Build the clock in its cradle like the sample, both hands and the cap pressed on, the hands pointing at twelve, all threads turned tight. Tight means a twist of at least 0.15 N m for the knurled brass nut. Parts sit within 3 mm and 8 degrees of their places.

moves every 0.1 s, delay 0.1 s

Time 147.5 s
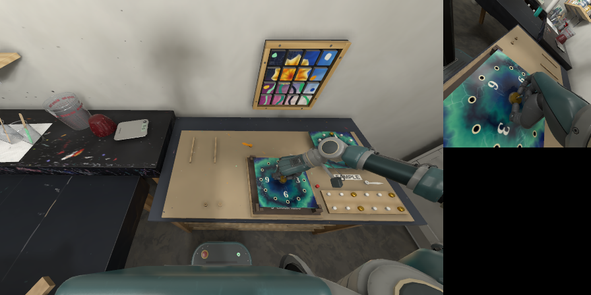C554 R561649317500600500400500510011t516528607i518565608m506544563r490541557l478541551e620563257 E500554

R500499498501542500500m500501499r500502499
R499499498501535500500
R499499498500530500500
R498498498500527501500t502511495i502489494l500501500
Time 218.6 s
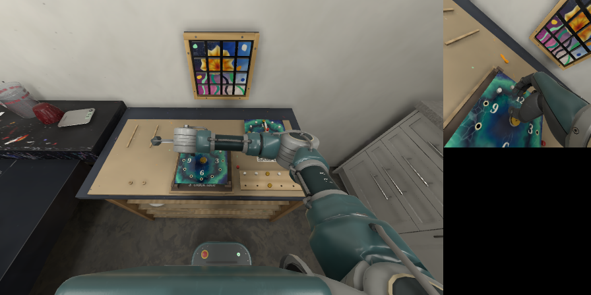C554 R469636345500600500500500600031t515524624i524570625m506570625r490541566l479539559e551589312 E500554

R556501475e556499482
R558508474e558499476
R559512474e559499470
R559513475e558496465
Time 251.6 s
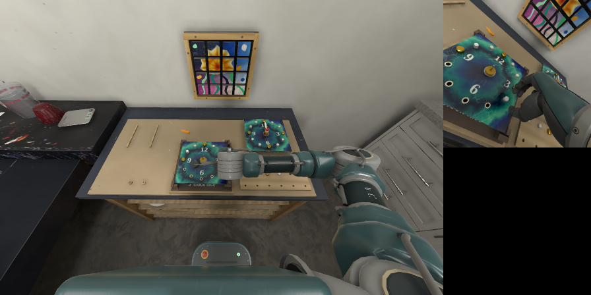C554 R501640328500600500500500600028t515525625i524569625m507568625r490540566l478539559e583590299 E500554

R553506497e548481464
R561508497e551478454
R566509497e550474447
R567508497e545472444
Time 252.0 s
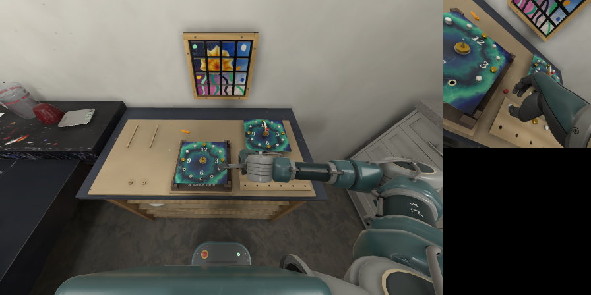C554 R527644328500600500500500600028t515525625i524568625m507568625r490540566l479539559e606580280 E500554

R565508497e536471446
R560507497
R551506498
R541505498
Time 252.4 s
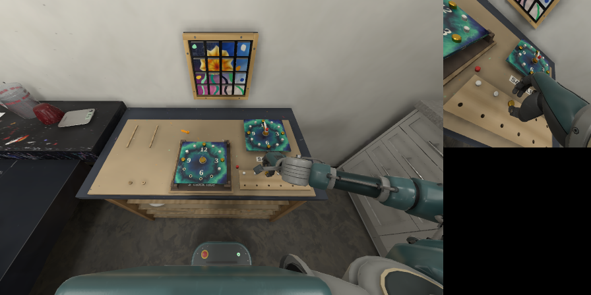C554 R549647327500600500500500600028t515525625i524568625m507568625r490540566l479539559e616572264 E500554

R530503499
R520502499
R509501499
hold
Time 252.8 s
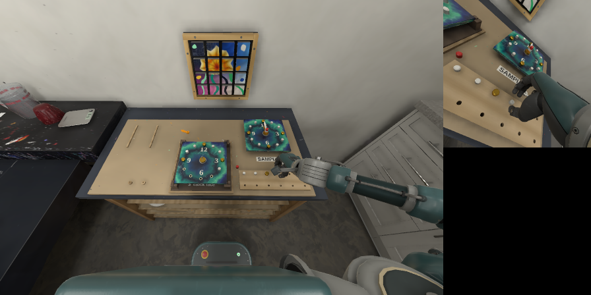C554 R561649327500600499500501600028t515525625i524568625m507568625r490540566l479539559e620566254 E500554

hold
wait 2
R499505500t500501500i500498500m500499500
R499511500t500506499i500497500m500498500
R499513500t500503500
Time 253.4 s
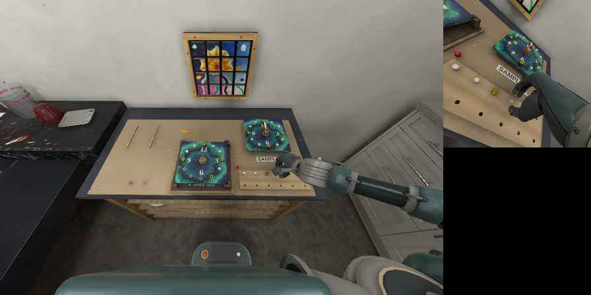C554 R561650327500600500500500600027t515526625i524567626m507568625r490540566l479539559e620567254 E500554

R499510500t500503500
Rt500508498i500495499m500496499r500500498l500500498
Rt500501500i500499500m500499500r500500501l500499500
R499500499t500506498i500497499m500497499r500500499l500500499
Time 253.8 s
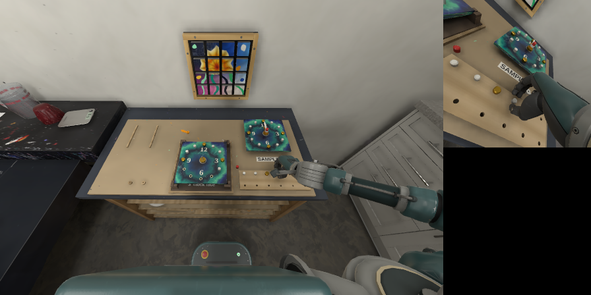C554 R561654327500600499500501600016t515533624i524563625m506565625r490540565l479539558e620568255 E500554

Rt500496501i500501500m500500501r500500501l500500501
hold
hold
R499500499
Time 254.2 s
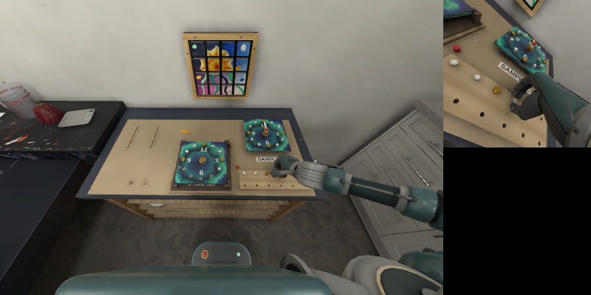C554 R561654327500600500500500600018t515531624i524564625m506564625r490540566l478539559e620568255 E500554

R499501499t500497500
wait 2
Rt500498501
hold
Rm500502500
hold
Rt500501500i500499500m500497500
Rt500504500i500496500m500495500
R499500499t500505500m500495500
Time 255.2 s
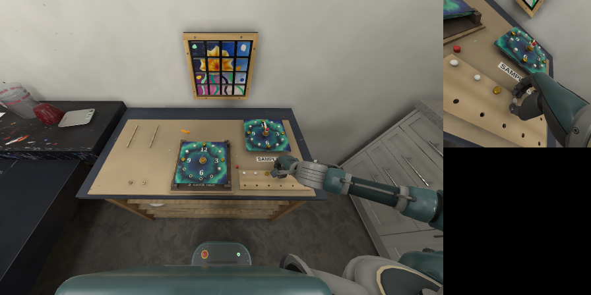C554 R561654327500600499500501600018t515530624i524563625m506563625r490540566l478539559e620568255 E500554

Rt500505500i500496500m500495500
Rt500506500i500496500m500495500
Rt500507499i500496500m500495500
Rt500508499i500496500m500495500
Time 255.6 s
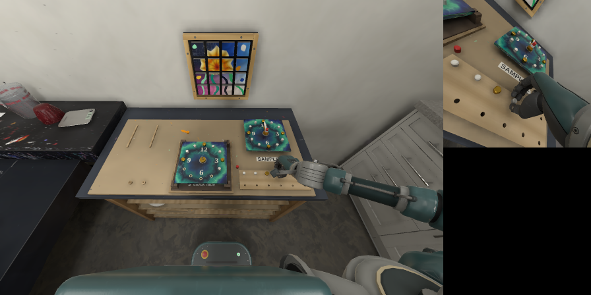C554 R561653327500600499500501600011t515532625i524559625m506557625r490540566l478539559e620568255 E500554

Rt500503499i500496500m500500499
Ri500496500m500500499
Rt500504499i500498500m500498499
Rt501511497i499498499m499494498r500500499
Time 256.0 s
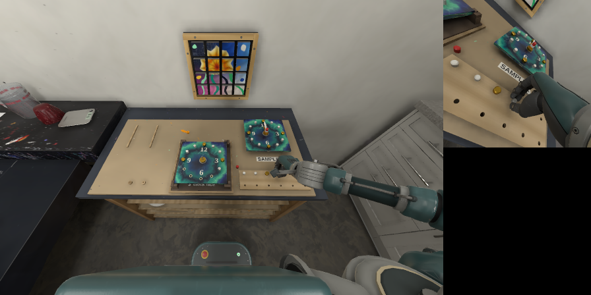C554 R561653327500600499500501600007t515533625i524554626m507557625r490540566l478539559e620568255 E500554

R500498499t501517495i498496498m499492497r500500497l501500497
R499495499t502521493i498493497m499491496
R499491499r500500497
R497488499m500490495r500500497l501500498
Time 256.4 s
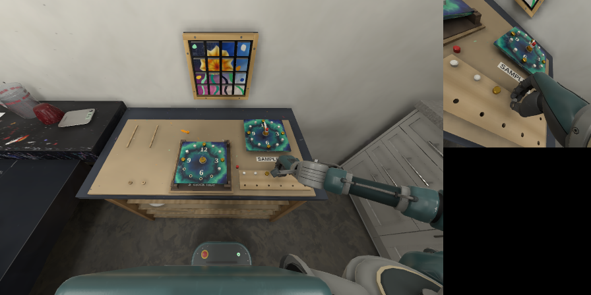C554 R561652327500600499500501600003t516537625i523555625m506556626r490540563l479539557e620567254 E500554

R491486499i498492496l501501498
R481486499r500500497l500500498
R469486500t500518494l500500498
R459486500r500501497l500500498e490510528
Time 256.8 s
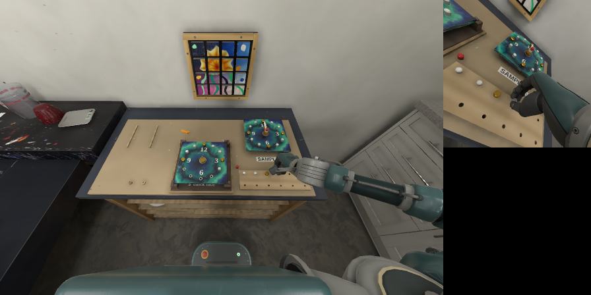C554 R557647327500600500500500600003t516537625i523555625m507556626r490540560l479540554e619568258 E500554

R448487501
R439489501t500518493i499492497r500501498l500501498
R433490500
R432490499e458526555
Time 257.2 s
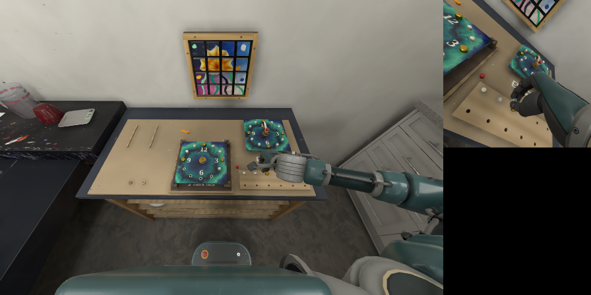C554 R538642328500600500500500600003t516536625i524554625m507556626r490541558l479540552e613574271 E500554

R431490500r499501499l500501499e451523555
R431490500e445521552
R431491500e439520546
R431493500r500502499e436517540
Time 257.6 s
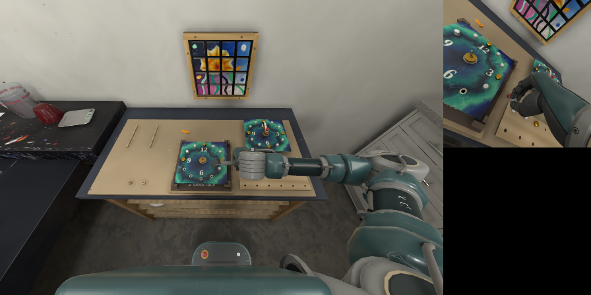C554 R510638328500600500500500600003t516537625i524554625m507556626r490542556l478541551e594584293 E500554

R431498500e433515533
R432502500e432513526
R435505500e435512518
R439506500e440510511
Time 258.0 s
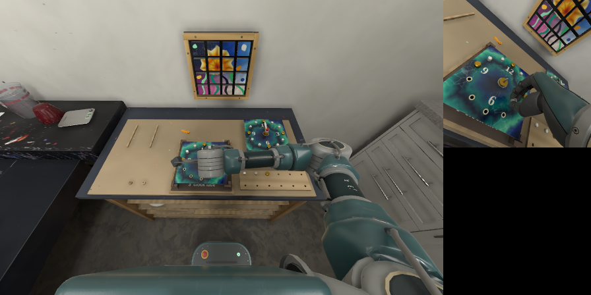C554 R483637328500600500500500600003t516537625i524554625m507556626r490543556l478541551e566591308 E500554

R449506500e449508506
R458506500e459505503
R470506500
R480504499
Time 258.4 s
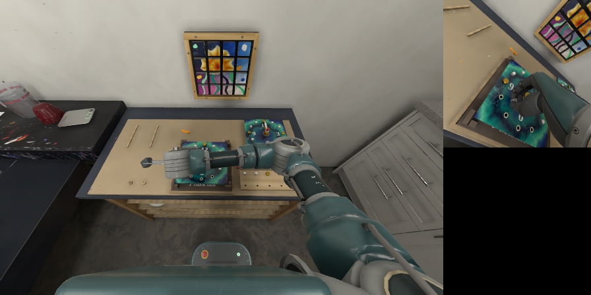C554 R462640328501600500500500600003t516537625i524554625m507556626r490543556l478541551e545594311 E500554

R490502499
hold
hold
hold
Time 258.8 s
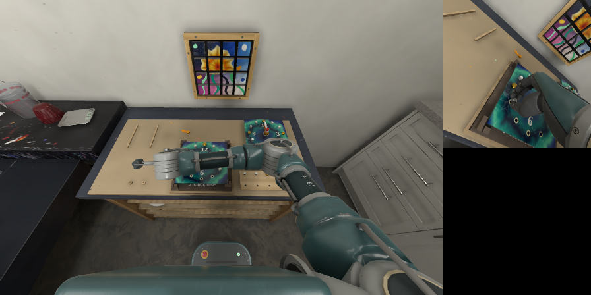C554 R456641328500600500500500600003t516537625i524554625m507556626r490543556l478541551e540595311 E500554

hold
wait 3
R500500499t499517494i498493498
hold
hold
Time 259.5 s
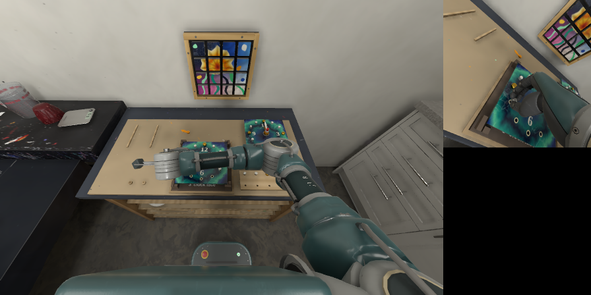C554 R456641328500600500500500600003t516537625i524554625m507556626r490543556l478541551e540595311 E500554

hold
R500501499
R500503499
R500504499
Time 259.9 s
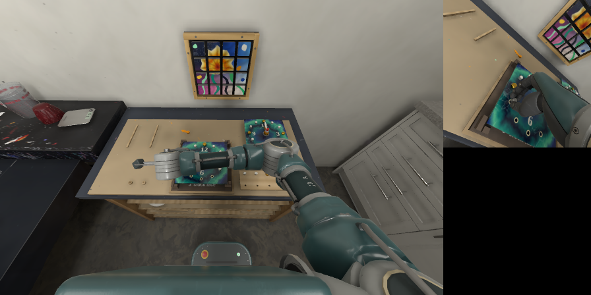C554 R456641328500600500500500600003t516537625i524554625m507556626r490543556l478541551e540595310 E500554

R500504499
R499504499
R499504499
R499503499
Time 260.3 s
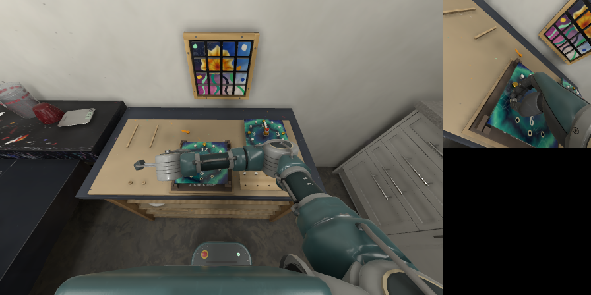C554 R456643328500600500500500600003t516537625i524554625m507556626r490543556l478541551e540596310 E500554

R500503499
R500502499
hold
hold
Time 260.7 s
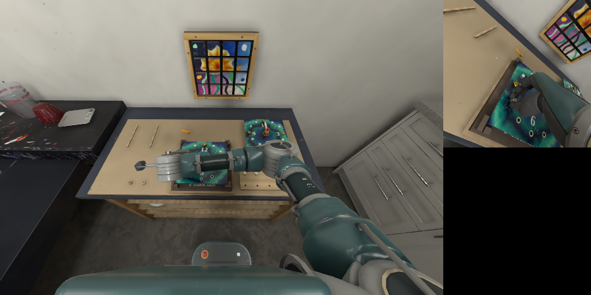C554 R456644328500600500500500600003t516537625i524554625m507556626r490543556l478541551e540597310 E500554

R499500499t499513496i498495498m499492496
R499501499t500504499i499498499m500497499
Rt500499500i500501500m500501500
Ri500501500m500502500
Rt500499500i500502500m500502500
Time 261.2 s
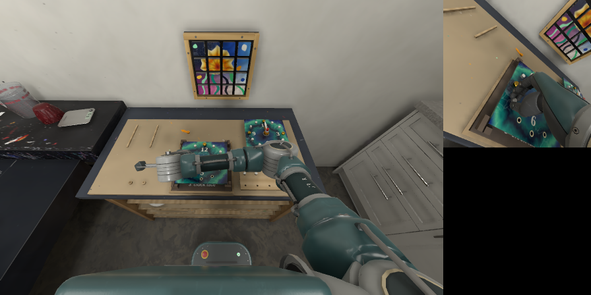C554 R456644328500600500500500600005t516535625i524555625m507557626r490543556l478541551e540597310 E500554

Rt500498500i500502500m500502500
Rt500495500i500507500m500505500r500499501l500499501
Rt500489499i500512500m500512499r500499502
R500497499t500491499m500509499r500498506l500499504
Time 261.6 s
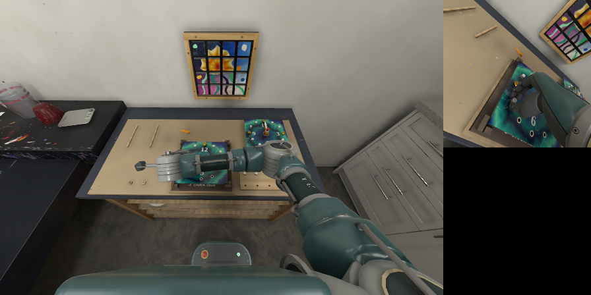C554 R456644328500600500500500600015t515531625i524560625m507562626r490543556l478541551e540597310 E500554

R500493499t500496500r500499504
R500488499m499500500r500499507l501499506
R501487499r500499505
R509491499i499500500r500499503l501499504
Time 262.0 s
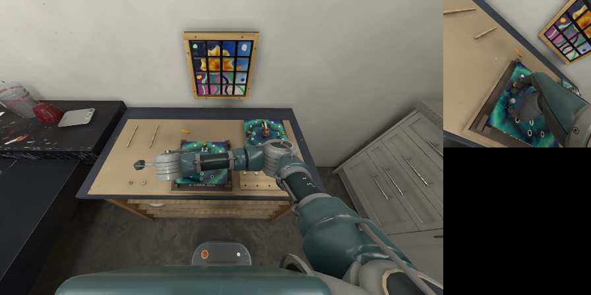C554 R456642328500600500500500600029t515525625i524568625m507569625r490541562l478540556e540596310 E500554

R520495499r500500502e519495501
R533497498e532494500
R543496498e543494497
R554498498e555494491
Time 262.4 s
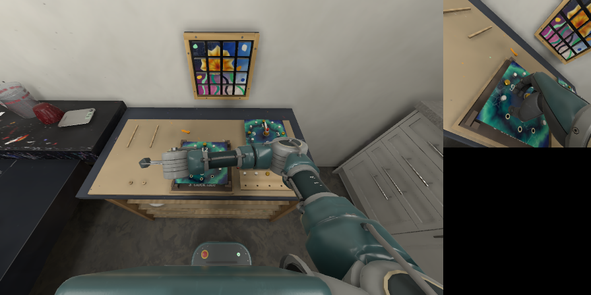C554 R466639328500600500500500600028t515525625i523568625m506568625r490540566l479539560e553594310 E500554

R562499498e563492485
R567502497e568489478
R568504497e569487471
R567508497e567485464
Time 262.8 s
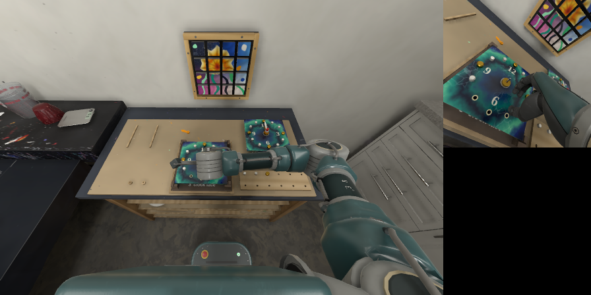C554 R488639328500600500500500600028t515525625i523568625m506568625r490540566l479539560e573591305 E500554

R566512497e562484458
R563514498e556481455
R558514498
R549512498
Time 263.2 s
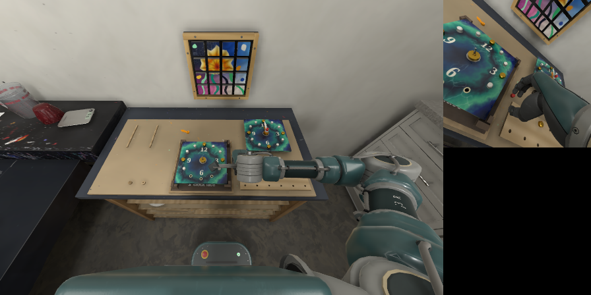C554 R519644327500600500500500600028t515525625i523568625m506568625r490540566l479539560e602582284 E500554

R540510498
R529508499
R519505499
R509502499
